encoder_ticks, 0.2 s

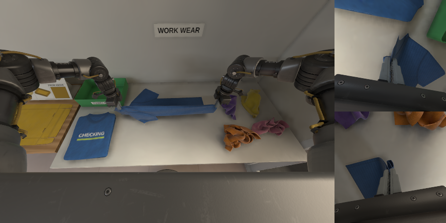R joints 91 35 -117 83 -65 4 47, 569 -328 199, 0 0 -100, -100 -2 0, 3. L joints 91 35 -116 88 -65 2 54, 553 312 199, 0 0 -100, 100 3 0, 4. Torso joints 883. Base. Head 0 56. Camera 122 0 787, 56 0 -83, 0 -100 0
3088,2446,721,2988,1312,2096,2584,3,3087,2450,728,3046,1310,2072,2663,4,883,0,0,2048,2047,2685

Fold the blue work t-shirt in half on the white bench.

3074,2467,723,3036,1321,2065,2606,2,3070,2470,734,3091,1315,2040,2684,1,882,0,0,2048,2048,2684
